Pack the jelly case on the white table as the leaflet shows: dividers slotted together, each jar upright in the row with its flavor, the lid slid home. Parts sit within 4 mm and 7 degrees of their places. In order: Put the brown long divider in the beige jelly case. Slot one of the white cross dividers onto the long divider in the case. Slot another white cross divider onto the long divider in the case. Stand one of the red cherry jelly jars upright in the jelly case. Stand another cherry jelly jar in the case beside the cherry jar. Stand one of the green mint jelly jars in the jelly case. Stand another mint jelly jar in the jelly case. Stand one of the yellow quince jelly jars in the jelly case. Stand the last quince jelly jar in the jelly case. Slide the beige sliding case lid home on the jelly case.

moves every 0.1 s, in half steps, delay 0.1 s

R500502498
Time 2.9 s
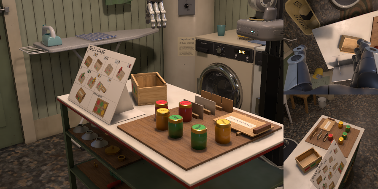C519 R514566731500600500530500405152t500408676i530590678m500590678r470590678e606459719

B505500500
B518500500
B534500500
B544500500
B545500500
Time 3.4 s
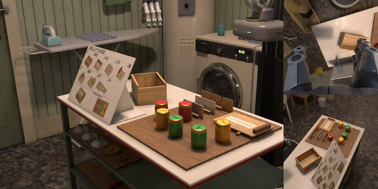C519 R505565727499600500530500405152t500408676i530590678m500590678r470590678e599459717

B539500501
B526500500
hold
hold
hold
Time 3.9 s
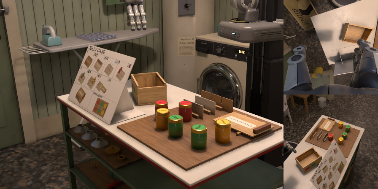C519 R489567724501600500530499404152t500408676i530590678m500590678r470590678e582460712

hold
hold
hold
hold
hold
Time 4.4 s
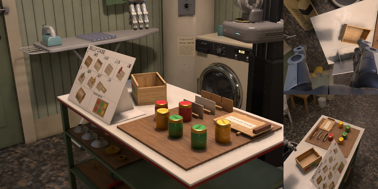C519 R491566724500600500530500405152t500408676i530590678m500590678r470590678e581461713

hold
hold
R507496474502504500500t500505500i500494500m500494500r500494500
R491506470500510500500t500512500i500488500m500488500r500488500
R478508449498520498500
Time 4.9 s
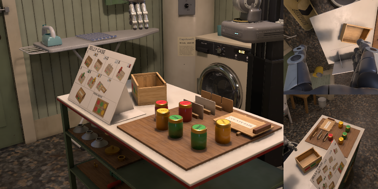C519 R491566721500600500527500404152t500410676i530587679m500587679r470587679e582460712

R475506427498528498500t500510499i500490499m500490499r500490499
R474504405498532500500t500508499i500489499m500489499r500489499
R479500389498534500500t500507500i500489500m500489500r500489500
R479500387498536500500t500506500i500488500m500488500r500488500
R475504395496536500500t500507500i500487500m500487500r500487500
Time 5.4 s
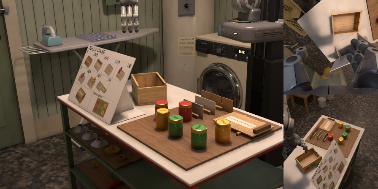C519 R484566698501600498498498400121t500425676i530569678m500569678r470569678e578463704

R473504397496536500500t500507500
R475504395496536502500t500508499i500495500m500495500r500495500
R477502391496536502500t500509499i500498500m500498500r500498500
R477500393496536502500t500510499i500499500m500499500r500499500
R475502397496536502500t500502500i500496500m500496500r500496500
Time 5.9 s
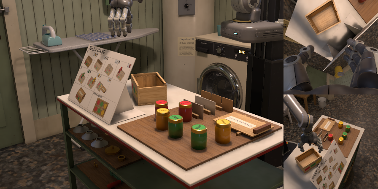C519 R477566669499600495463495407100t500435676i530558678m500558678r470558678e572470691

R475504395496536502500t500502500i500499500m500499500r500499500
R475504393498536502500t500503500i500498500m500498500r500498500
R475502395498536502500i500501500m500501500r500501500
R477504399498534504500
R478504407496532504500
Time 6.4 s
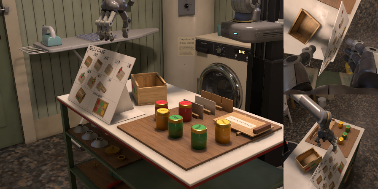C519 R469566640496600494433493426093t500440676i530556678m500556678r470556678e565483677

R482502421496526502500
R485502439498520502500
R490504459498514502500
R493502474498508502500
hold
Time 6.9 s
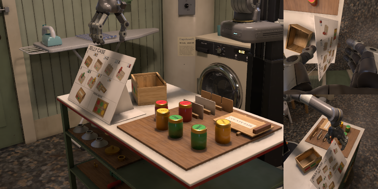C519 R465566624493600493419491441093t500441676i530557678m500557678r470557678e561497667

R498504494
R498502496
hold
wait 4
R498504496
R498504494
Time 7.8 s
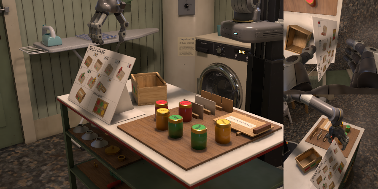C519 R465566623493599493419490442093t500441676i530557678m500557678r470557678e560498667

hold
hold
hold
R512508501t500508500i500491500m500491500r500491500
R526512503t500512500i500488500m500488500r500488500
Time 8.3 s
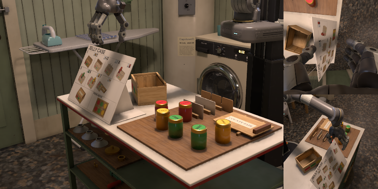C519 R465567623493599493419490442092t500441676i530556678m500556678r470556678e560499667

R548514506502500500500i500488500m500488500r500488500e542434508
R566520507t500512500i500488500m500488500r500488500e556424509
R580526510t500512500i500488500m500488500r500488500e561418517
R589528514t500512500i500488500m500488500r500488500e563422521
R595528514t500512500i500488500m500488500r500488500e561430523
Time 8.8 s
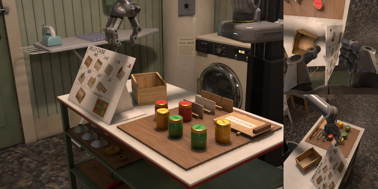C519 R482572625492599493419490442058t500457676i530539678m500539678r470539678e573482667

R600532513502502498500t500512500i500488500m500488500r500488500
R600532511t500512500i500488500m500488500r500488500
R600532511t500511500i500495500m500495500r500495500
R600532509502500498500t500505500i500495500m500495500r500495500
R600534507t500505500
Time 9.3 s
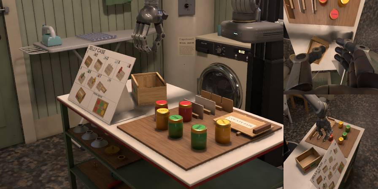C519 R509580629492599494419490443028t500473676i530524678m500524678r470524678e591466671

R598534506t500502499
R596534504502500498500t500501500i500499500m500499500r500499500
R590532502t500503499i500498499m500498499r500498499
R582530502502500496500t500499501i500499500m500500501r500500501
R566526501t500501500m500499500r500499500
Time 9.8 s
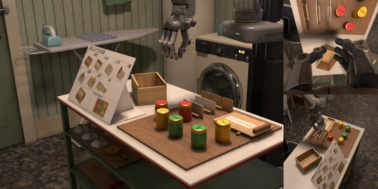C519 R538588630492600495419491442022t500476675i530521678m500521678r470521678e603458676

R548520502i500501500m500501500r500501500
R532516501t500501500i500501500
R526512497
R534516492502500500500
R550522490
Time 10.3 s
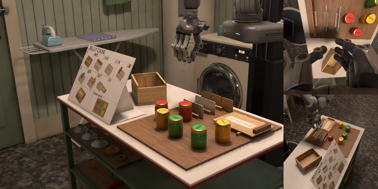C519 R550592630493600495418492443022t500476676i530522678m500522678r470522678e608456677

R566534491
R577548490
R574566491502502498500
R564578495
R550586494
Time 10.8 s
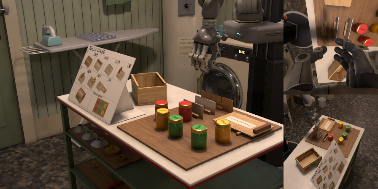C519 R569604628494600497418493443022t500476676i530522678m500522678r470522678e613456673

R536586494
R522578497
R510564498
R502546500
R498530500
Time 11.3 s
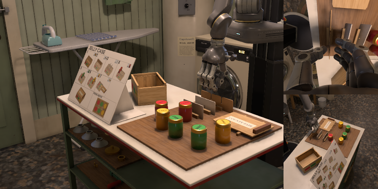C519 R577625627494600497418493443022t500476676i530522678m500522678r470522678e608466659

R498516498
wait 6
R498504500
hold
hold
R502508492
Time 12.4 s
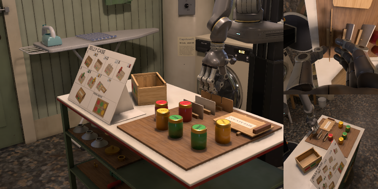C519 R577627627494600496418493443022t500476676i530522678m500522678r470522678e605468657

R507516484498498500500
R509524482
R507530486
R504528490
R502522496
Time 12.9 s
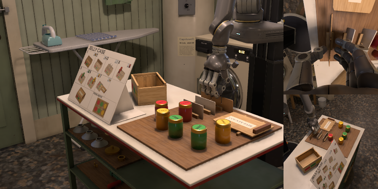C519 R579631624494600496418492443022t500476676i530522678m500522678r470522678e605471654

hold
hold
hold
Rt500504500i500496500m500496500r500496500
hold
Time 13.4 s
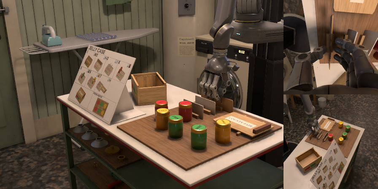C519 R579634624494600495418492443022t500476676i530522678m500522678r470522678e604473652

Rt500504500i500496500m500496500r500496500
Rt500504500i500496500m500496500r500496500
Rt500504500i500496500m500496500r500496500
Rt500504500i500496500m500496500r500496500
Rt500504500i500495500m500496500r500496500
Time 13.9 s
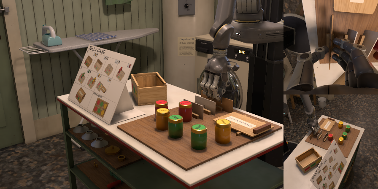C519 R579634624494600495418492443010t500482675i530516678m500516678r470516678e604473652

Rt500504500i500496500m500496500r500496500
Rt500504500i500495500m500496500r500496500
Rt500504500i500495500m500496500r500496500
Rt500504500i500495500m500495500r500495500
Rt500499500i500499500m500499500r500499500
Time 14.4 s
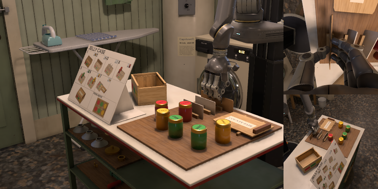C519 R579634624494600495418492443001t500487676i530510678m500511678r470511678e604473652

Rt500507497i500497498m500497498r500497498
Rt500515493i500493497m500494497r500494497
Rt500521489i500490495m500491495r500491495
Rt500519490m500491496r500491496
R498498500i500489495m500490496r500490496
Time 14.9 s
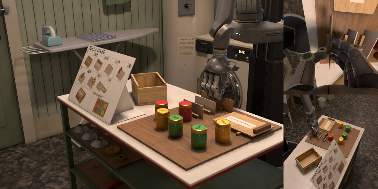C519 R579634624494600495418492443000t500489675i530509678m500509677r470510677e604473652

R498486500t500518491
R494466502
R490444508
R475438521500504500500e534452548
R454444536500508500500
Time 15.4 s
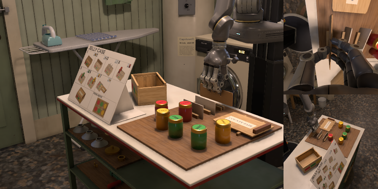C519 R578624625494600495418492443000t500489675i530509677m500509677r470510677e607467658

R444460545502510500500
R442476547502510498500
R450486540500510498500
R463492530500506500500
R471496523502504502500
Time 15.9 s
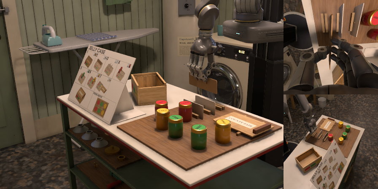C519 R565615637494600495413492450000t500489675i530509677m500509677r470510677e605460669

R471498521502506500500
R461496528502508500500
R442492543502510500500
R428490553500512500500
R417490554500514500500
